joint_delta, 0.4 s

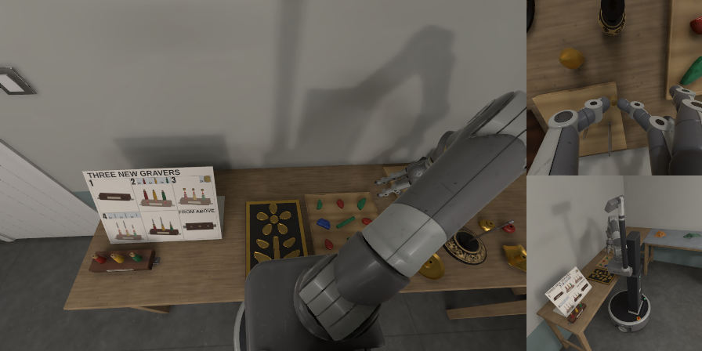R joints 58 48 6 89 -17 52 -140, 427 -479 57, 2 5 -100, 26 96 5, 11, tips 0 -19 176, 30 99 174, 0 15 178, -30 102 174. Torso joints 755. Base. Head -6 54. Camera 13 149 835, 58 -6 -81, -10 -100 0

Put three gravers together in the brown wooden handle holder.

R450369513665516461576489t500506498i500496502m500492497r500506495 B500500500 E500500
